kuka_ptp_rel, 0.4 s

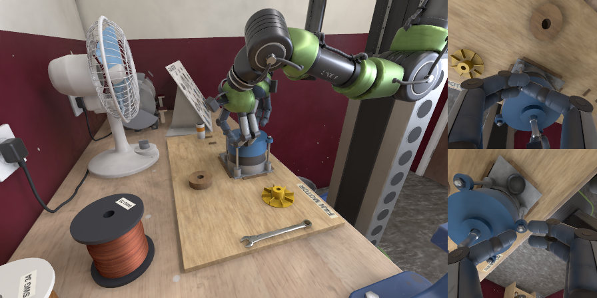R joints -34 1 111 6 -69 171, 455 46 109, 4 3 -100, -73 -68 -5, 14, tips 0 -16 129, 12 15 131, -12 15 131. L joints -2 11 99 39 -89 119, 556 130 108, 2 -5 -100, 36 -93 5, 0, tips 0 9 128, 12 0 127, -12 -10 131. Torso joints 749. Base. Camera 722 562 322, -27 -86 -44, -95 32 -3

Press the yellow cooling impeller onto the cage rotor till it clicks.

R: GRIP(14.2)
L: GRIP(6.9)
L: SET_thumb({thumb_x 0.0, thumb_y 2.4, thumb_z 1.1})
L: SET_index({index_x 0.0, index_y -9.6, index_z 3.0})
L: SET_middle({middle_x 0.0, middle_y -0.1, middle_z -0.5})
